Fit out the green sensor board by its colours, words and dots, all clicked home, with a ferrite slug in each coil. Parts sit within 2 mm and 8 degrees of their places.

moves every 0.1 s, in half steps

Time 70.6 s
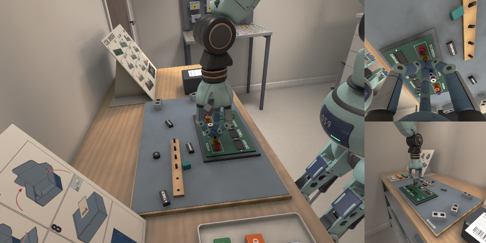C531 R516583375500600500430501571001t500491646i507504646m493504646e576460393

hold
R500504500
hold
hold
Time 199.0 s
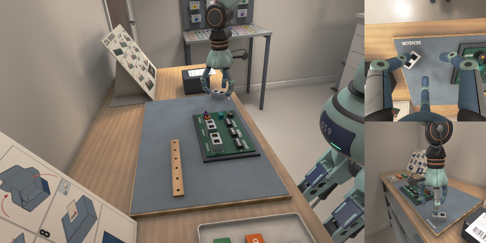C531 R528583445501600499448500415068t500458647i536521647m464521647e578455418

R495506540500528500500
R498504520502514500500
hold
hold
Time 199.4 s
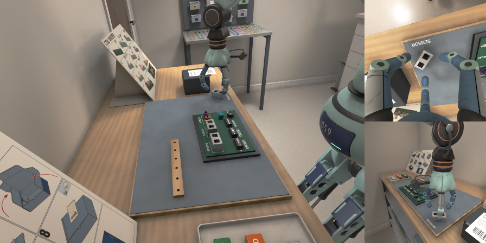C531 R528584451501600499437500422068t500458647i536521647m464521647e577457421

hold
R498514498t500512500i490494500m511494500
R498528498
R498530500t500513500i489494500m511494500
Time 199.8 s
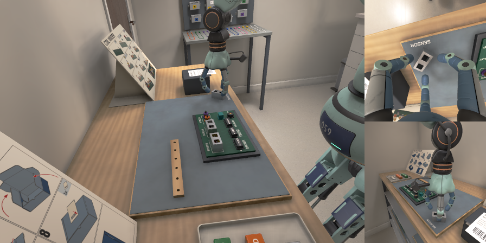C531 R528586451500600500437500422057t500464647i532519647m468518647e576458421

R500526500t500513500i489494500m511494500
R500516500t500513500i489494500m511494500
R500508500t500506500i489494500m510494500
Rt500504497i497497497m503496497
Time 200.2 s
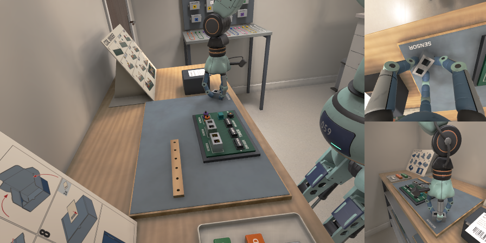C531 R528590451501600500437500422032t500476648i520514648m480513648e574460422

Rt500508495i494493495m507493494
R500504500t500513494i491491493m510491492
Ri492491495
R500498500t500512495i494492496m505491496
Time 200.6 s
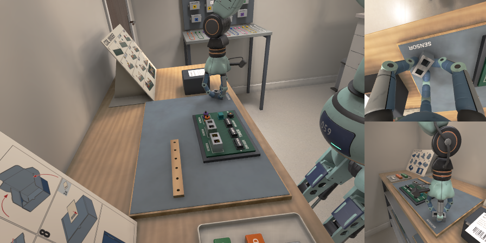C531 R528590451501600500437500422026t500476647i516512644m486512644e574460422

R500484500i498492497m502491498
R498466494m501491498
R490452471500508500500i494494497m506493497
R480448444500520500500
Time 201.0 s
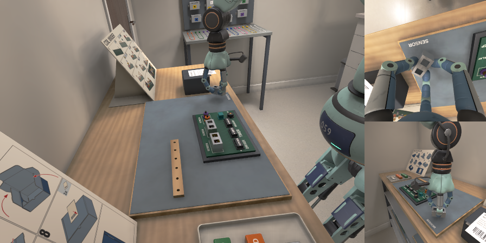C531 R527584448500600500436500424026t500475647i515512644m485512644e577457419

R470460419500536500500
R463478403500548500500
R462490397500556500500
R462496397498560500500
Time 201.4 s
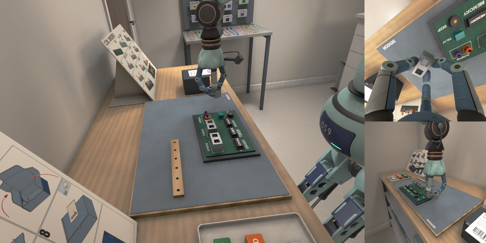C531 R519578428501600501414501449026t500476646i515512644m486512644e578454409

R465498403498558500500
R469502411498554502500
R475504434498540502500
R485506457498528500500i494492496
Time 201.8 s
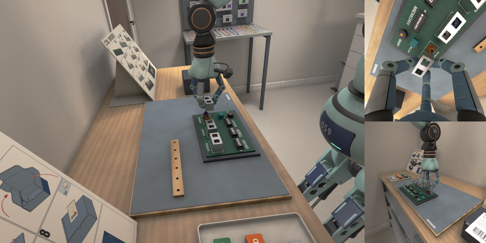C531 R513578411500600500402500483026t500476646i515512644m486512644e574455402

R493504481500514500500
R498502496
hold
R500500500498500500500
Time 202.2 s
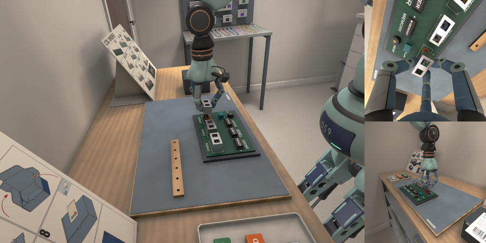C531 R512579407500600500400500491026t500476646i515512644m486512644e574456401

hold
hold
R500512502
R502522502
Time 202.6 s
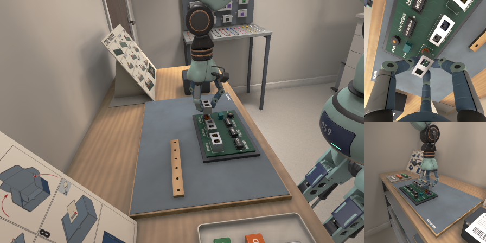C531 R511580407501600500400500492026t500476646i515512644m486512644e573456401

R502528500
R500528500
R500524500
R500518500
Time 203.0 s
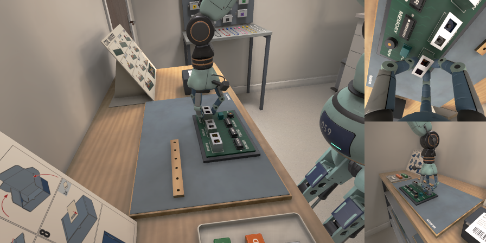C531 R512586407501600500400501492026t500476646i515512644m486512644e570459401

hold
hold
hold
Rt500509497i496495498m505494498
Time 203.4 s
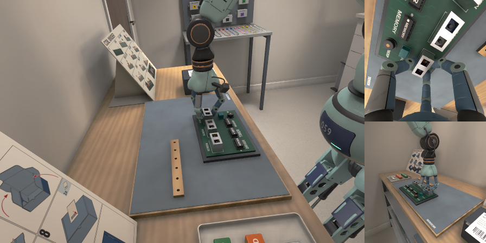C531 R512587407501600500400501492026t500476646i515512644m486512644e569459402

Rt500503499i499498499m502498499
Rt500499500i501500500m499500500
Rt500497500i503501500m497501500
Rt500495500i504502500m495502500
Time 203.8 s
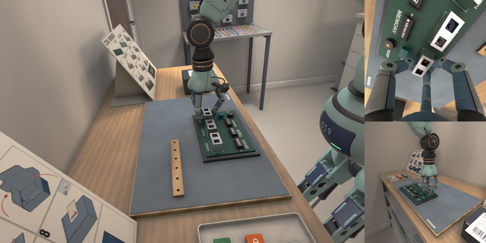C531 R512587407501600500400501492029t500474647i516513644m485514645e569459401

Rt500491500i512504501m487504501
Rt500493500i514504502m486504502
Rt500496500i509502502m490502502
Rm496501501
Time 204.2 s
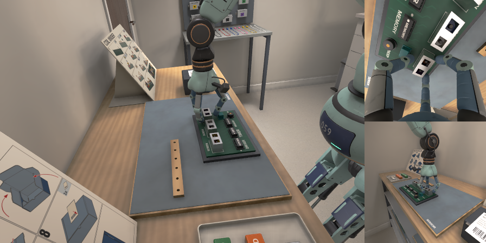C531 R512587407501600500400501492051t500466647i528517646m472517646e569459402

hold
R500498500
R498484500500502500500
R496470500
R492472499
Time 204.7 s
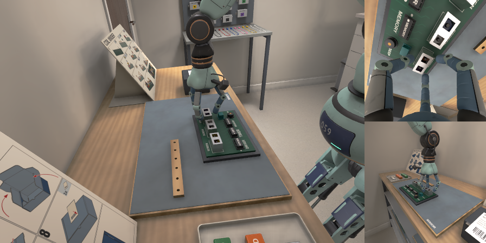C531 R511583407500600500400500492052t500466647i529517646m471517646e571458401

R484482499
R472494498
R466502497
R480514498
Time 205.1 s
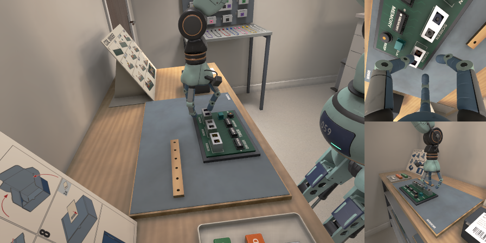C531 R506581407501600500400501493052t500466647i529517646m471517646e569460401

R494522500
R500526500
R500534500t500500501
R498536500
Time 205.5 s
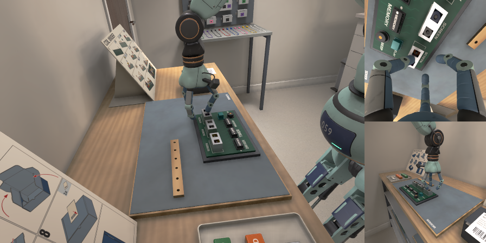C531 R506583407502600500400502493051t500468644i529517646m471517646e567461401

R498532500
R496516500500500506500t500497503
R494500500t500496504
R494488500t500496504
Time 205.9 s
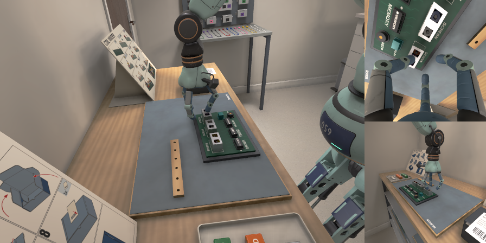C531 R505583407503600500400503493051t500467646i529517646m471517646e567461401

R498480500
R500484500t500501500
hold
Rt500502498
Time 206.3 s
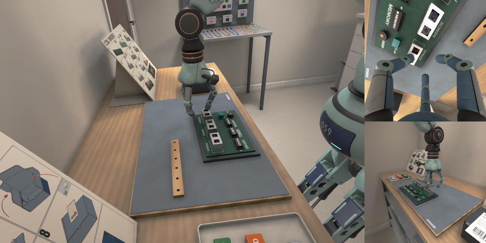C531 R505580407500600500400500493052t500465648i529517646m471517646e569460401

hold
R500498500t500495499i504502500m495502500
R502492500t500491500i508504500m492504500
R502486500i508504500
